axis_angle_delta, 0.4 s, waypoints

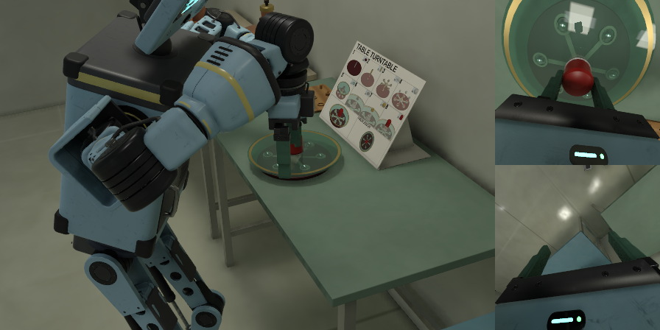R 397 -318 463, 0 0 -100, 0 100 0, 110. L 306 446 83, 1 -1 -100, -47 88 -1, 51. Base. Camera 525 -1223 976, -19 84 -50, 98 18 -7

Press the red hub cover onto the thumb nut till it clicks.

right position: 0.0 0.0 0.0
left position: 0.0 0.0 -1.4; rotation: 0.12 -0.98 0.17 0.2; gripper: 4.2
base: 0.0 0.0 0.0
